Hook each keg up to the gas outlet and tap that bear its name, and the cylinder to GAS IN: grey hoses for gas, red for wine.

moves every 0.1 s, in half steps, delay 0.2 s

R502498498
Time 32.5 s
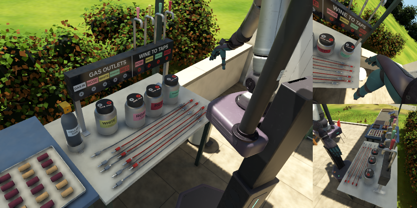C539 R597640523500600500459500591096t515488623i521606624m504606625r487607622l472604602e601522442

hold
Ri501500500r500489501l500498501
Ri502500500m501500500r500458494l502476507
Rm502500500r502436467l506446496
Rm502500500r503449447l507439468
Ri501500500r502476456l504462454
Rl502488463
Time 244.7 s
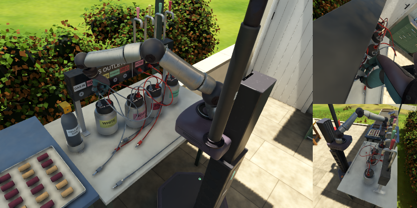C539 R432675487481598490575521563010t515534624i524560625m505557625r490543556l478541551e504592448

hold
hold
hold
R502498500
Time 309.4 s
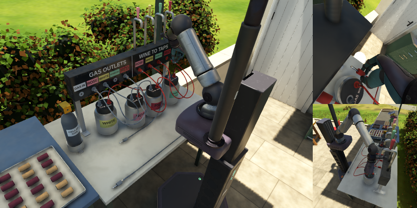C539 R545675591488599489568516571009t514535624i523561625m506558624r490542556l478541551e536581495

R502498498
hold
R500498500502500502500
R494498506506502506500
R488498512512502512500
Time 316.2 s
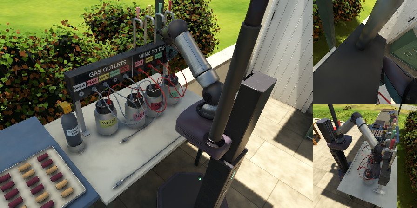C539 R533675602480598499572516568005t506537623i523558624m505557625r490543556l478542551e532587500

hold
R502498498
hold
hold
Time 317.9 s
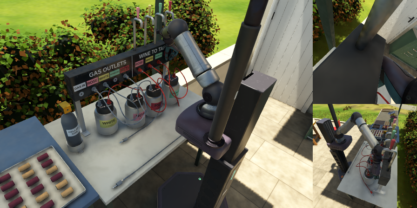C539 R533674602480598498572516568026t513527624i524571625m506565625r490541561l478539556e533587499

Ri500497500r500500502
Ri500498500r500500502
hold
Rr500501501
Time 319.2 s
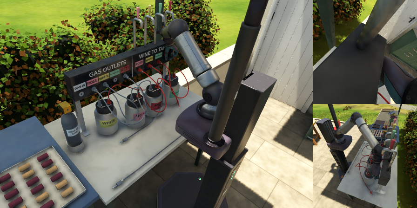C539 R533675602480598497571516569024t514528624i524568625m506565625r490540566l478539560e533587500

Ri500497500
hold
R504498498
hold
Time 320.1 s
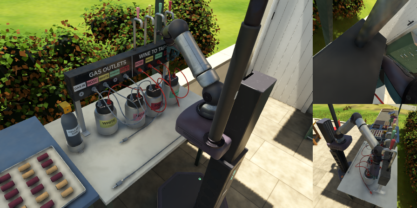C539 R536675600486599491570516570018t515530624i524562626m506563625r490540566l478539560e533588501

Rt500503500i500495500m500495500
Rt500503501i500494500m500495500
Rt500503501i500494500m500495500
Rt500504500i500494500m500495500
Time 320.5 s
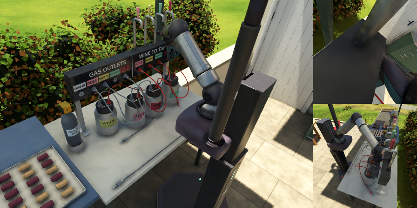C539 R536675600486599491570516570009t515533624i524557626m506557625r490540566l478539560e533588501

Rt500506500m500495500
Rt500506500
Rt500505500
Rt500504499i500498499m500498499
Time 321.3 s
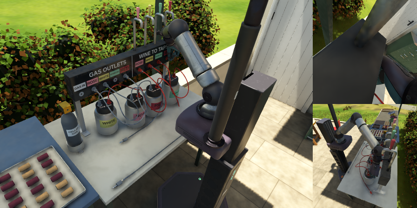C539 R536675600486599491570516570000t515543624i524549625m506549625r490540564l479539558e533588501

Rt500501500i500499500m501500500
Rt500497500i500503501m500504501r500500499l500500499
Rt500490500i501509500m500511500r500500502l500500502
Rt500486500i500513500m500515501r499501504
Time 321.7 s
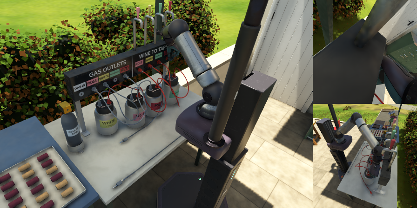C539 R536675600486599491570516570000t515542624i524550626m506550625r491540562l479539556e533588501

Ri500514499m500513500l500500502
Rm500507500r500500502l500500502
Rr500500501
hold
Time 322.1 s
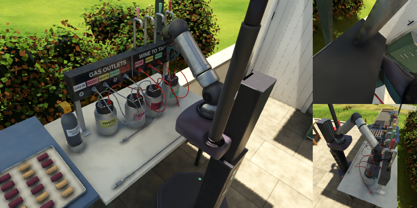C539 R536675600486599491570516570022t515528624i524565625m506565625r490541565l479539558e533588501

Rl500500501
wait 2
R498498502
R496498504
R496500504
R498500502
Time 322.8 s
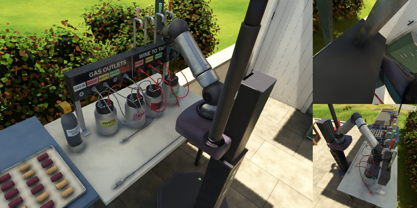C539 R536675600486599491570516570024t515527624i524566625m506566625r490540566l479539560e533588501

hold
hold
hold
Rt500505500i500495500m500495500
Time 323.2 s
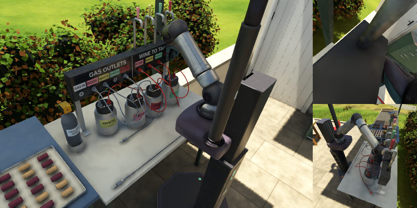C539 R535675601486599491570516570024t515527624i524566625m506566625r490540566l479539560e533589501

hold
Ri500495500m500495500
Rt500504500i500495500m500495500
Ri500495500m500495500
Rt499504500i499495500m500495500
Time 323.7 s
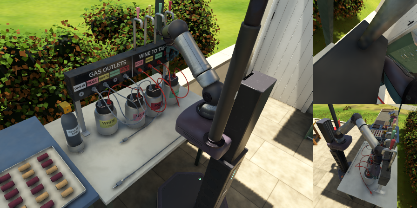C539 R535675601486599491570516570014t516532624i524561625m506561625r490540566l479539560e533589501

Rt499504500i499495500m500495500
Rt500504500i500495500m500495500
Rt500504500i500495500m500495500
Rt500504500
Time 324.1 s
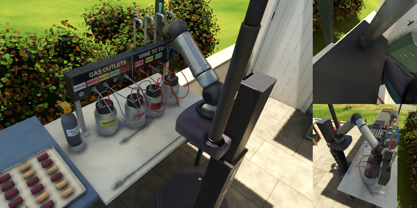C539 R535675601486599491570516570003t515537624i523555626m506554625r490540566l479539560e533589501

Rt500504500
Rt500502499i500498499m500498499
Rt501512496i498493498m499494497r500500498l500500498
Rt503522490i497489495m499489494r500500497l501500497
Rt502515494i498492497m499493496r500500497
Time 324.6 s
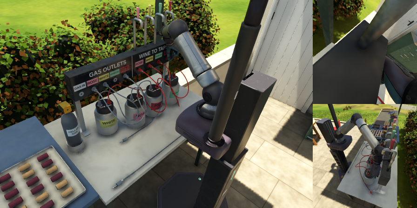C539 R535675601486599491570516570000t515540624i524551626m507551626r490540566l479539560e533589501

Rt501505499i499497499m499498499r500500497l501501497
Rt500501500i500499500m499499500l500500498
Rt500497500i500503500m500504500r500500499l500500499
Rt500491500i501510501m500511501r500500502l500500502
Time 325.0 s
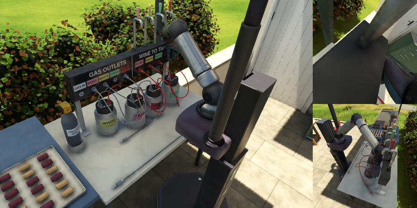C539 R535675601486599491570516570000t515542624i524550626m506549625r490540562l479540556e533589501

Rt500487500i501514500m501515500r500501503l500500502
Rm500513500r500501503
Ri500510499r500500502l500500502
Ri499505499
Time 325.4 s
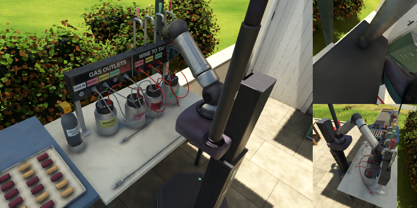C539 R535675601486599491570516570008t515535624i524556627m507559625r490540563l479540557e533589501

Rr500499501
Rl500500501
hold
hold
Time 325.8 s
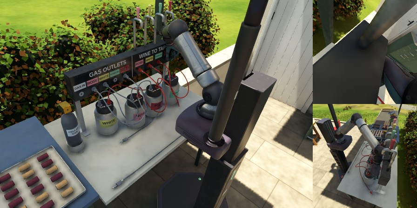C539 R535675601486599491570516570023t516528624i523565625m507566625r490540566l478539559e533589501

R498498502
R494498504
hold
R498498502
hold
Rt499500500
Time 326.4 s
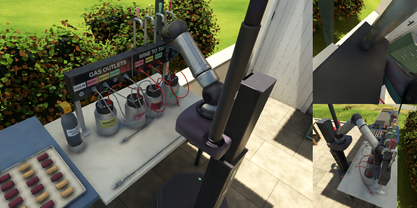C539 R534675602486599491570516570023t516528624i523565625m507566625r490540566l478539559e533589502

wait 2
Rt500504500i500495500m500495500
hold
Rt500504500i500495500
Rt500504500i500495500m500495500
Ri500495500m500495500
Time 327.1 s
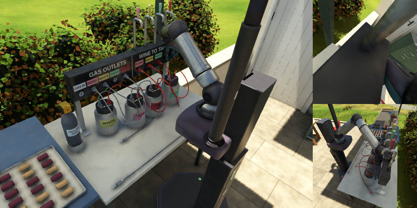C539 R534675602486599491570516570016t515531624i523561625m507562625r490540566l478539559e533590502

Rt500504500i500495500m500495500
Rt500504500i500494500m500495500
Rt500504500i500494500m500495500
Rt500504500m500495500
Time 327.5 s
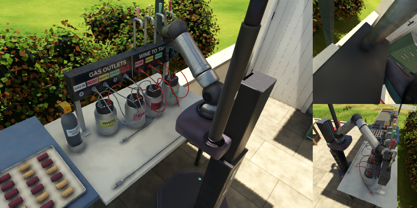C539 R534675602486599491570516570006t515535624i524556626m507556625r490540566l478539559e533589502

Rt500504500
Rt500504500
Rt500502500
Rt501508497i499496498m499495498r500500499l501500499
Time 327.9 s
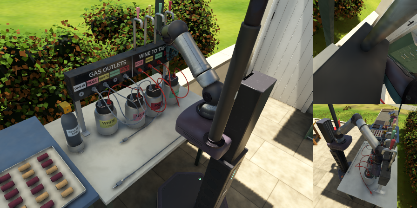C539 R534675602486599491570516570000t515539624i524551626m507551625r490540566l478539559e533589502

Rt502518492i497491496m499490495r500500497l501500498
Rt503520491i497490495m499490494l501500497
Rt502511496i499495498m499495497r500500497
R504500496t501505499i500497499m499497499l500500498
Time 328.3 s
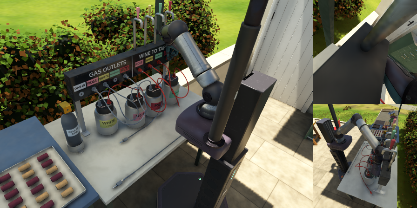C539 R534675602486599491570516570000t515543623i523549625m507549625r490540564l479540558e533589502

R512500488t501499499i501502500m499503500l501500500
R524500476t500490500i502511501m500512501r500500502l500500502
R540498460t500484500i501516501m500519501r500501504
R552496450500498500500t500484501i501517501
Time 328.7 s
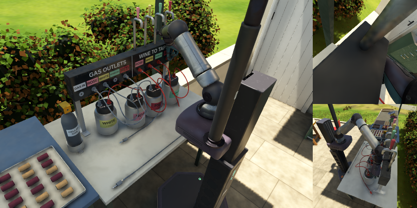C539 R535675601486599491570516570000t515542623i524551625m506551625r490540562l479540556e533589502

R558492454500490498500t500491501i499509500m500508500r500500502l500500502
R558486468500480496500
R556478490500468494500
R552472512502460492500
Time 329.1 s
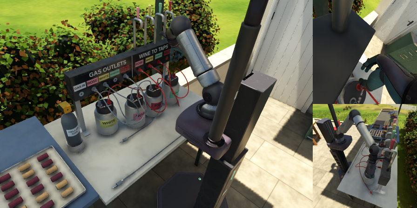C539 R543674594487599490568516572027t515526624i525568626m506568626r490540566l479539559e535583497

R548468528502454492500
R542468538502452492500
R536468546504452492500
R532470550504452492500
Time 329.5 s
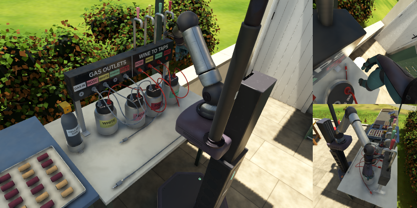C539 R552670596494599489551513585027t515526624i524568626m506568625r491540566l479539560e542578496

R528476550506452492500
R526480550506452494500
R524488546506452494500
R522494546508452494500
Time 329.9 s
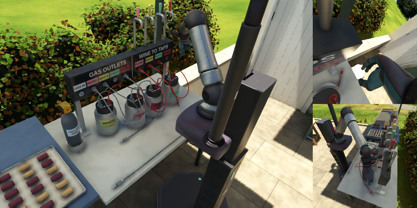C539 R557666605501599490526509596027t515526624i524568626m506568625r491540566l479539560e552576500

R518502540508452494500
R516510536508452496500
R514516532508452496500
R514522528508452496500
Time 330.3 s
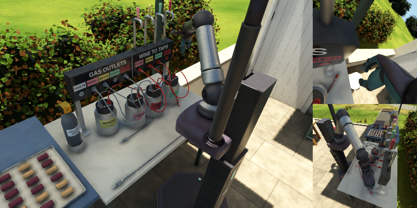C539 R560665612507600495499506600027t515526624i524568626m506568625r491540566l479540560e562578505

R512530526508452496500
R510536522510452498500
R508542520510450498500
R506546516510450498500
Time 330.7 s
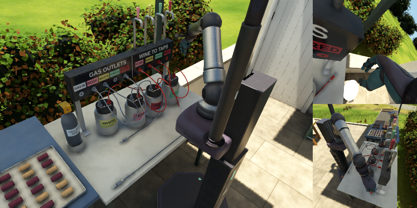C539 R562670618511599501471502596027t515526624i524568626m506568625r491540566l479540560e573581510

R504552514510452498500
R504556512510452500500
R502562510510452500500
R500568508508452502500
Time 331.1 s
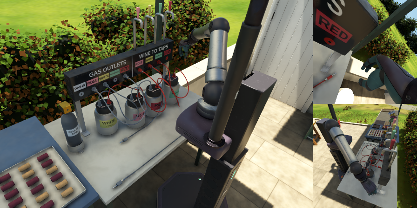C539 R563679622510599510443498582027t515526624i524568626m506568625r491540566l479540560e589590517

R498572506508452502500
R496578504508452502500
R492584504510452502500
R490588502510452504500
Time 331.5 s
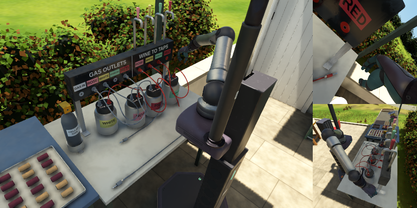C539 R563691623506598517423494563027t515526624i524568626m506568625r491540566l479540560e600604522

R488596500510452504500
R484602500508450504500
R482610498508450504500
R478618498506452504500
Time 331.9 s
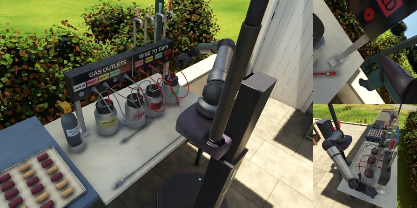C539 R561704624500598522410491542027t515526624i524568626m506568625r491540566l479540560e605617525

R478624496504460504500
R476626496502470502500
R482616494502482500500
R486598494
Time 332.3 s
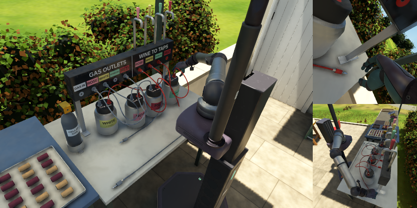C539 R557724625492597524402488517027t515526624i524568626m506568625r491540566l479540560e601640530

R494564494
hold
R500510496
hold
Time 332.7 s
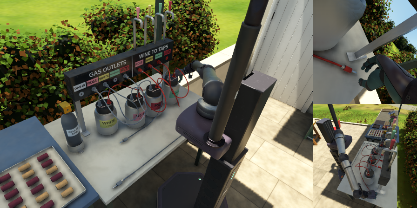C539 R555739624491597524401488512027t515526624i524568626m506568625r491540566l479540560e588661530

hold
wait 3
R498496496
hold
hold
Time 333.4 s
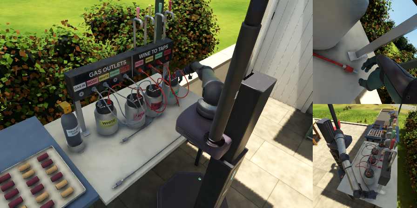C539 R555740624491597524401488512027t515526624i524568626m506568625r491540566l479540560e587663530

hold
hold
R496500482
R494504466500502500500
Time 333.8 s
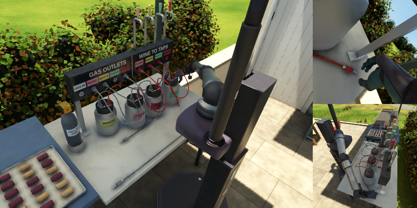C539 R555740624491597524401488512027t515526624i524568626m506568625r491540566l479540560e588662530

R494506450
R494508438500504500500
R492512440
R494520456
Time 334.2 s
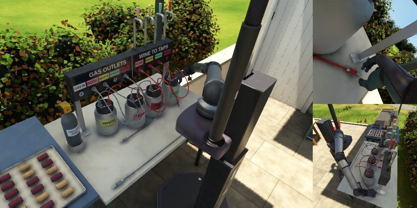C539 R554741619491597524402488513027t515526624i524568626m506568625r491540566l479540560e596655530

R496526476
R498526490
R498522496
R500514498
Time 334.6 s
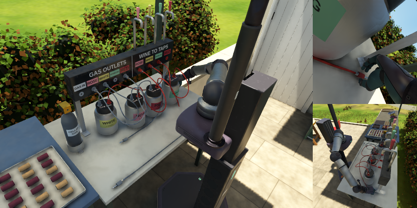C539 R553745613492597524402488514027t515526624i524568626m506568625r491540566l479540560e604650528

hold
hold
hold
Rt499504501i500493500m500495500
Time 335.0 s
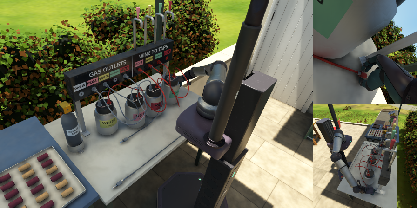C539 R553747613492597524402488514026t515527624i524568626m506568625r491540566l479540560e604652528

hold
Rt500505500i500493499m500495500
R498506498500500502500t500507500i499493500m500494500
Ri500494500m500499500
Rt500501500i500496500
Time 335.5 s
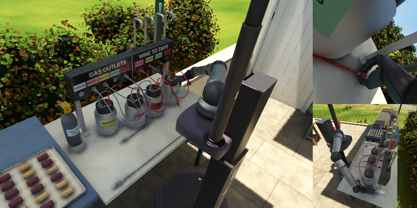C539 R553747613492597524402488514018t515529625i524561626m506564626r491540566l479540560e604652528

Rt501508497i499497498m500496498
Rt502515495i498494497m500492497r500500497l500500497
R498506496t503522492i498492496m499490496
Rt503520493i498491496l501500497
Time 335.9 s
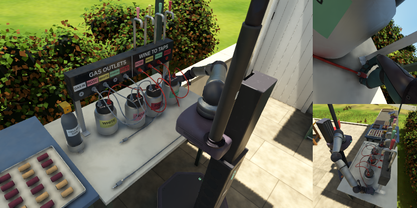C539 R553747613491597524402488514014t514530625i524558626m506562625r491540566l479539560e603652528

Rr500500497l501501498
Rt503519494i498490497l501501498
Rr500500497l500500498
Rr499500497l500500498
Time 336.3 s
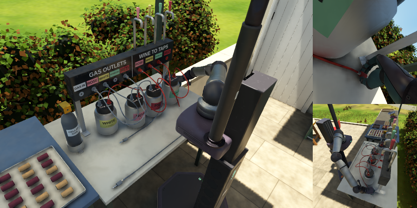C539 R553747613491597524402488514013t514532624i523558625m506561625r491540562l479540556e604652528

hold
Rr500501497l500501498
R500502496
R512488498
R528468500r499501499l500501498
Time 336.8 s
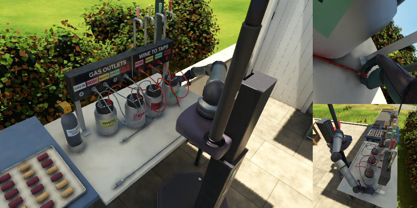C539 R553747613491597524402488514013t514532624i523558626m506561625r490540558l479541553e604652528

R560460502500500498500t503517495m500492497
R588462500498500498500t502513496i499492497m500494498r499501499
R612476492496506496500m500495498r500501499
R620488482494512496500t501514496r500502499
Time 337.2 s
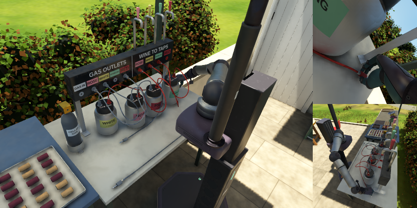C539 R559743613492597524402488514013t515532624i523559626m506560625r490541557l478542551e606650528

R612492460494522494500
R592494438494532494500
R570492414492540494500
R556490396492544494500t501516495i498491497m500494498
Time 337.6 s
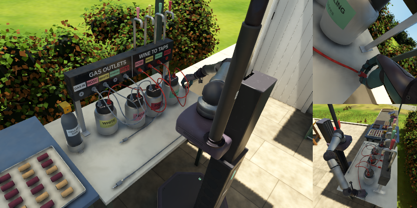C539 R579741609497598521404491525013t515532624i524558626m506561625r490543556l478542551e620642522

R550490384492542494500t501518494m500493497
R548494378492538496500t501519494i498490496m500492497
R548502380492532496500
R548512384492524498500i498489496
